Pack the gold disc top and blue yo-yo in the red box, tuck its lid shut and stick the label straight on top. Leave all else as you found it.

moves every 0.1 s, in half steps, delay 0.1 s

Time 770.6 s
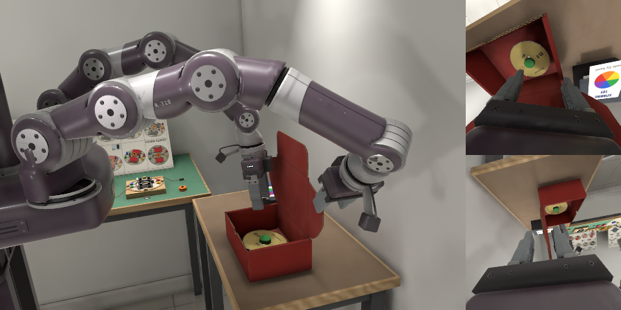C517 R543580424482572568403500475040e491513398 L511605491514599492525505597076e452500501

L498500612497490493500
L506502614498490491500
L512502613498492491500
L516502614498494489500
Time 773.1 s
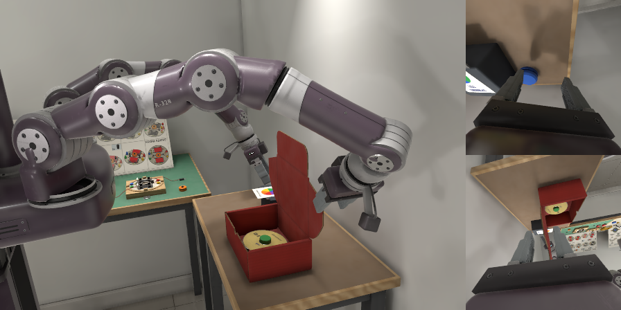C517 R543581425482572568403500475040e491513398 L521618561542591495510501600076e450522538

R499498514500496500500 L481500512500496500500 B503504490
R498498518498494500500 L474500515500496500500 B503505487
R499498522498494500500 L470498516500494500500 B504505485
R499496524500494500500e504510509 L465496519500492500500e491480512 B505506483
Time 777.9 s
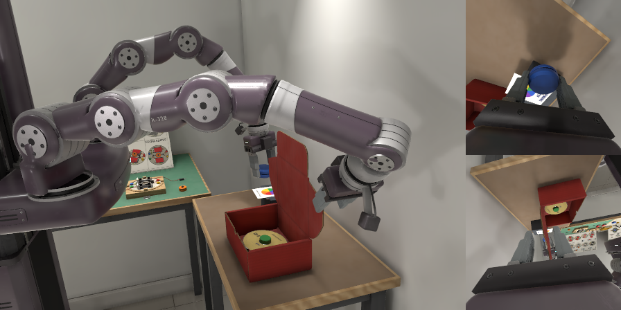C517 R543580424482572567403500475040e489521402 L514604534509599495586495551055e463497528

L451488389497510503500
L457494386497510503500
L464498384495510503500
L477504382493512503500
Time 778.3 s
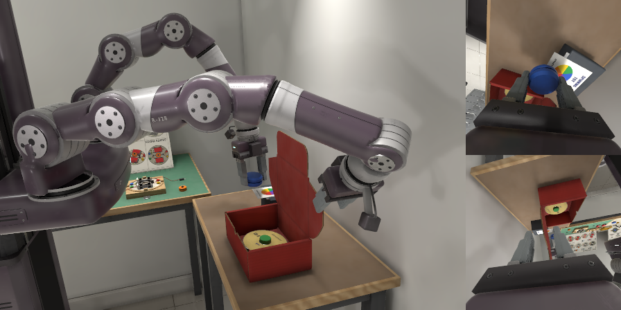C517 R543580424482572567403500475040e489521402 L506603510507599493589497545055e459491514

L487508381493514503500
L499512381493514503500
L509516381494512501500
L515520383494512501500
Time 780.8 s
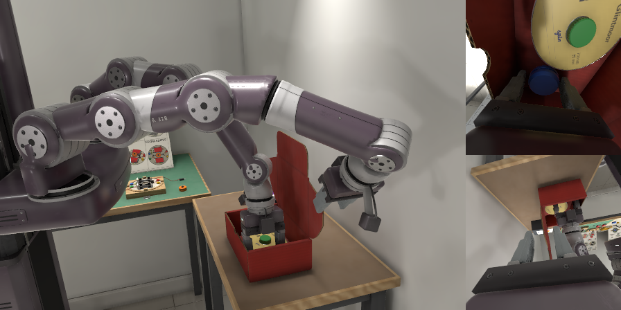C517 R543581424482572567403500475040e489521402 L511625451505599484597499526068e465515482

L497438587528488473500
L500446604528486467500
L501452607517490467500
L501456609497498469500
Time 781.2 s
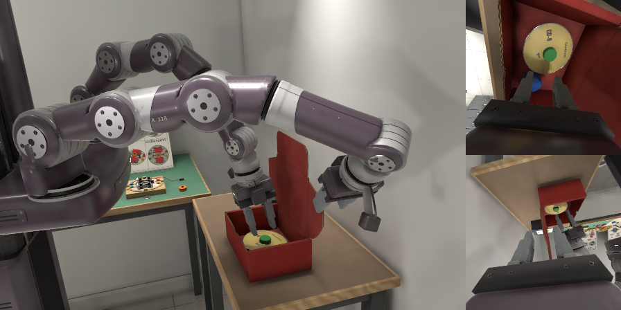C517 R543580424482572568403500475040e489521402 L511612470525597501592476531040e457500488

L495458605475504474500
L488462604461506481500
L488464602456506486500e508466612
L490464600455504492500
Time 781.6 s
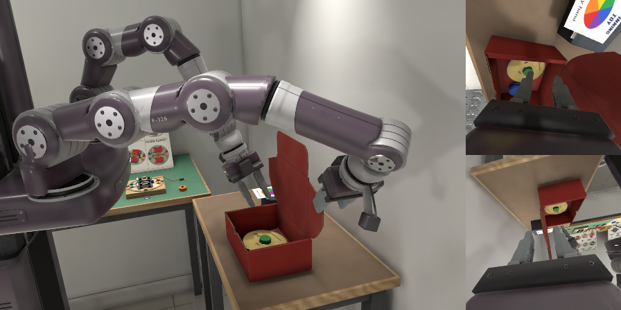C517 R542580424482572567403500475040e489521402 L509604492542589480587467535040e454491511

L493464597453504500500
L511458590449508507500
L530452576446514513500
L547448547450528516500
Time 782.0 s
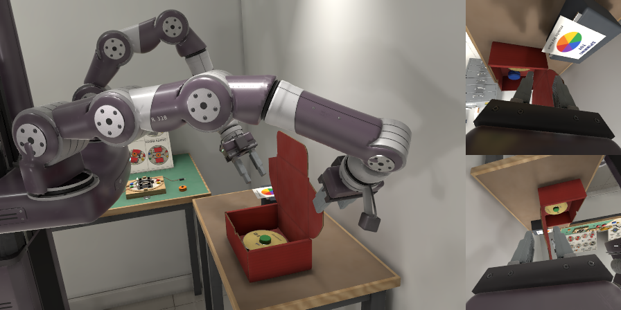C517 R543580424483572567403500475040e489521402 L510594511539575447590482541040e458491536

L553450518456536515500
L534470503473526511500
L510490500
hold
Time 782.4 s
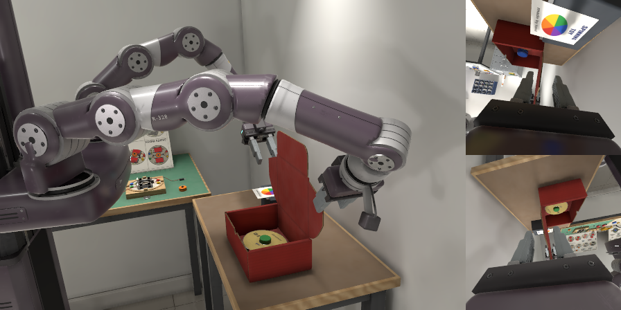C517 R543581425482572567403500475040e489521402 L519586516519561423597500524040e464501542

hold
hold
hold
L502500498
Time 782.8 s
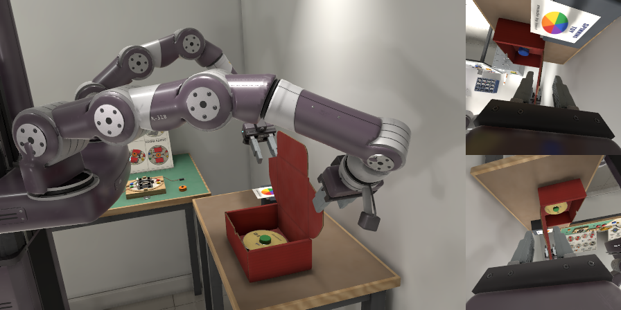C517 R543580424482572567403500475040e489521402 L519586516520561423597500525040e464501542

hold
L498498498
L498498500
hold
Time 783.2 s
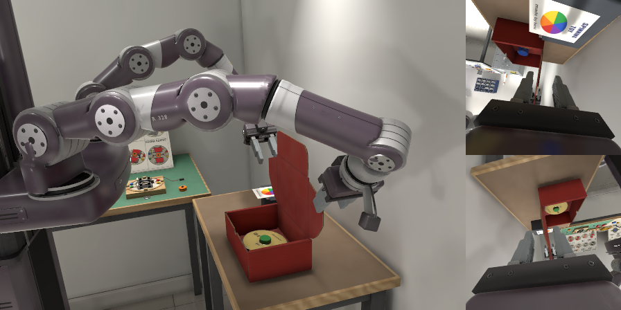C517 R543580424482572567403500475040e489521402 L519586515520561423597499525040e464501542

hold
R490516527500500500490 L501514478500500500490
R485532550 L502528455502500500500
R486540554 L505534450
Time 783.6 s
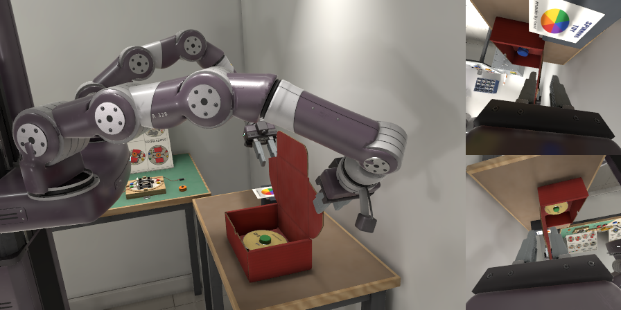C517 R541584430482572568403500475030e489519404 L520590511520561424597500525030e466503540

R486540544 L508534455500498500500
R489528530 L505526466
R493514515498500498470 L502512482500500500470
R494504507 L499502494
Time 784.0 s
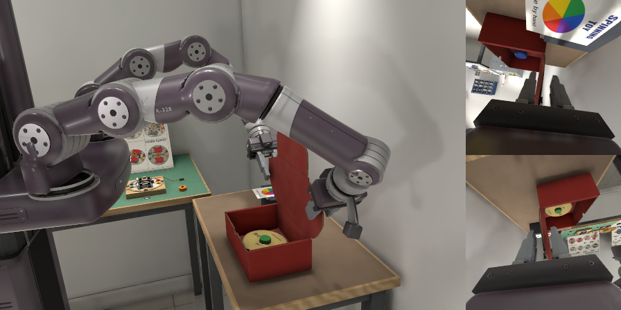C517 R540591437483572567403500475007e489519408 L522595503520562424597500525007e469507536

R495500503500500500500 L497500497
L499500496
hold
hold
R491500504500518502500 L495500495500482498500
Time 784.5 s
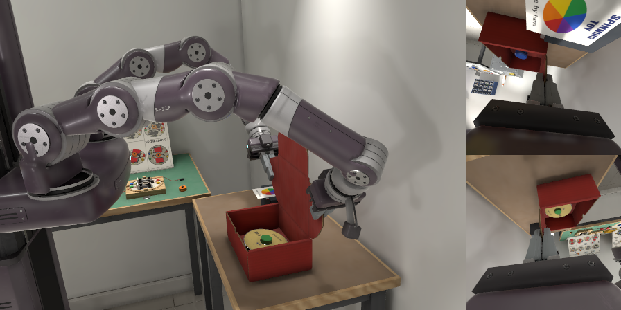C517 R540591437483572567403500475006e489519408 L522595503519562424597500525006e469507536

R483500504500536502500 L490500492500464498500
R476500505502546502500 L484500488500454498500
R476500507502552502500 L483500486500448500500
R477500511500556502500 L485500482500444500500
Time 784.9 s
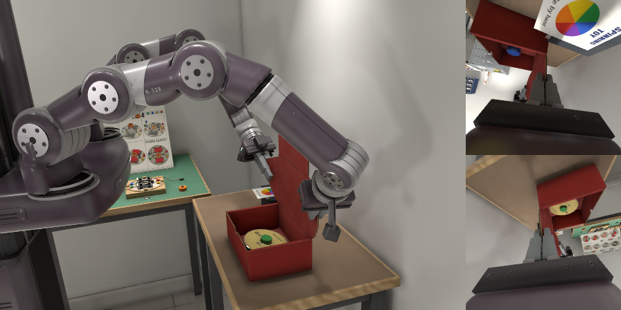C517 R537591436503572570400501503006e483504406 L519595502541561432586500551006e464499533

R477500513500558502500 L488500481500442500500
R478500516500558502500 L490500479502444502500
R480498518500556502500 L493500478502444502500
R481500520500556500500 L493502476502444500500
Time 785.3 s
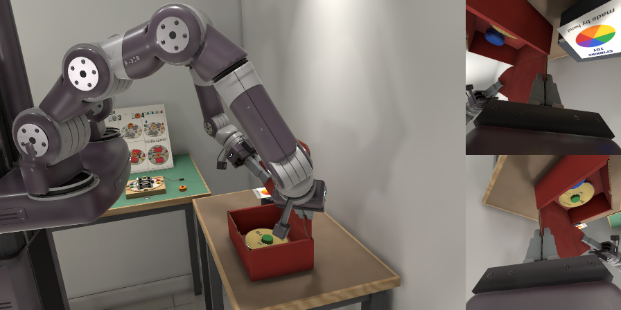C517 R533591438533571562412500547006e476492410 L517595500566561456555500584007e460494521

R483500523501556496500 L495502476503444497500
R485502523501554494500 L497502477501446494500
R485502521504552493500 L499504477502448492500
R487504522504550491500 L501506478500450490500
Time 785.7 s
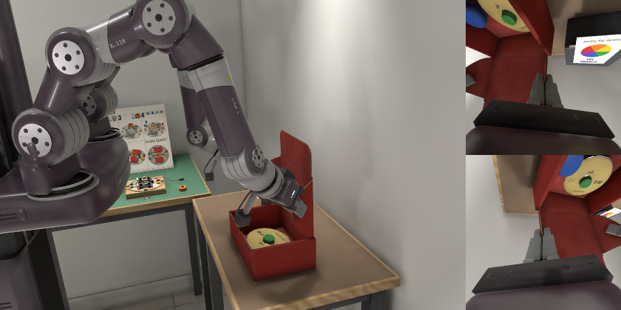C517 R530592442558569543440501580007e470489420 L517596496581558490513499599007e457496501

R489506520505546489500 L500506480501454488500
R488508518507538485500 L500508482499460484500
R488510516511532480500 L499512484500468480500
R489514512511522476500 L497514487504478474500
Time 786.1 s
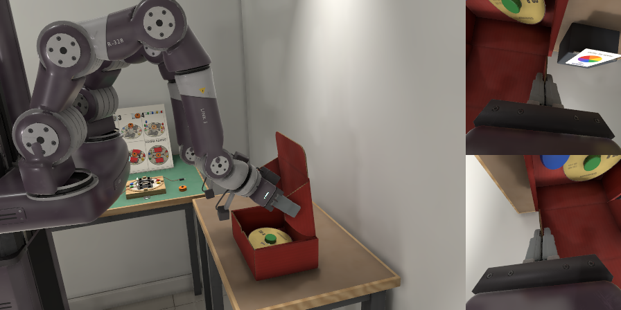C517 R528593445576560524471500596006e468493430 L517597493586548519478500598007e456504485

R488516508510514472500 L496516491504488472500
R489518504511506470500 L495518493506496471500
R489518504509500469500 L495518495508500471500
R491518502506496471500 L494516499508502473500
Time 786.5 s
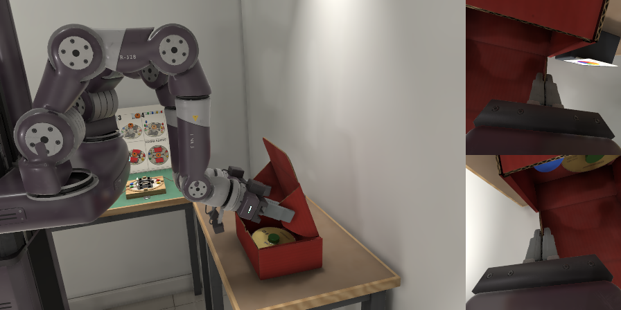C517 R526597445590540519481498598006e472508434 L516600491592527529469502595007e456519477

R491516502506494473500 L492516498509506475500
R492514500505492477500 L494514499511508480500
R492510500502490480522 L494510501510508484500
R493504503 L496506501506506491500
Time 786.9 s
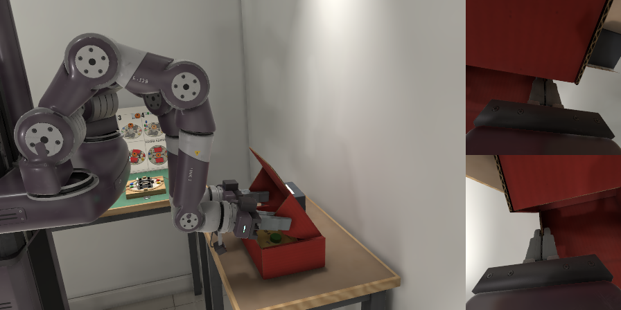C517 R525601445595522523477499597007e475522432 L516604491596508527473501596007e457532477

R494500501
hold
hold
hold
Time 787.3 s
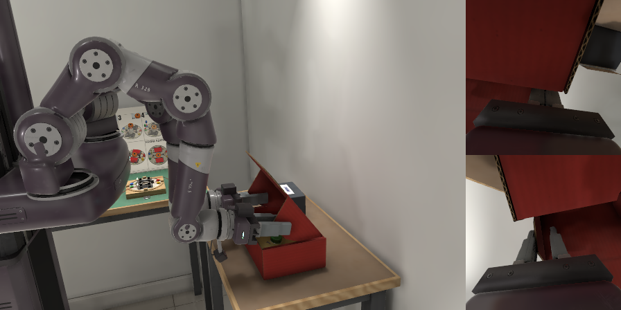C517 R524602445595519525475499597028e475523431 L515604491597505525475500597006e457534477

hold
hold
R496498499
hold
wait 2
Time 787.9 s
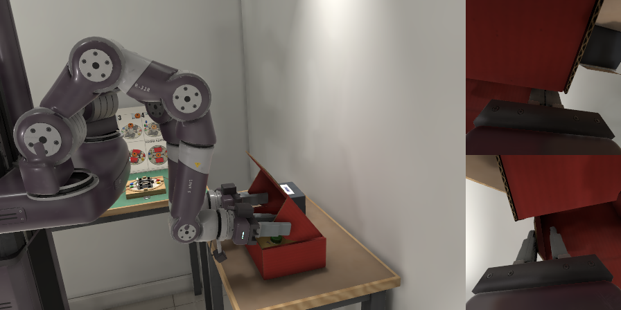C517 R524602444595519525475499597028e475523431 L515604491597505525475500597006e457534477

R475492493496484509500
R452482483489466520500
R456468478487456520500
R478454477488450516500
